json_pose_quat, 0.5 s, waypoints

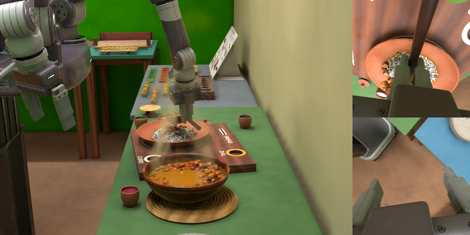R 169 -480 355, 16 22 -96, 79 -61 -1, 94. L 450 147 150, 3 25 -97, -95 -30 -11, 10. Base. Camera 465 -1530 685, -3 95 -30, 100 2 -2
{"right": {"position": [0.169, -0.480, 0.355], "rotation": [0.065, -0.888, -0.438, -0.124], "gripper": 0.094}, "left": {"position": [0.450, 0.147, 0.150], "rotation": [0.113, -0.805, 0.579, 0.062], "gripper": 0.010}, "base": [0.000, 0.000, 0.000]}

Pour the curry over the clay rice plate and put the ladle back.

{"right": {"rotation": [0.065, -0.888, -0.438, -0.123]}, "left": {"position": [0.442, 0.163, 0.183], "rotation": [0.075, -0.828, 0.544, -0.113], "gripper": 0.000}}
